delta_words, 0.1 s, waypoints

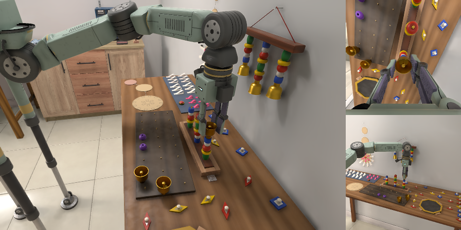R 104 326 447, 0 100 0, 90 0 43, 34. Base. Camera 468, 1 54 84, 100 -1 0

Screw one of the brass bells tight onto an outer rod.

R away 1 close 13 B500500500
